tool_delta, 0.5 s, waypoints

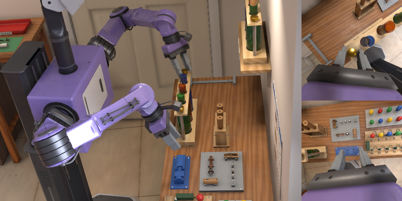R -64 1092 1229, 42 91 -1, -3 0 -100, 44. L -15 1107 1661, 24 92 -30, -78 0 -62, 36. Base. Camera 1288, -8 60 80, 99 13 0

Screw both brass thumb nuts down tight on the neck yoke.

R508432498499483503490 L507500487500475500497 B500500500
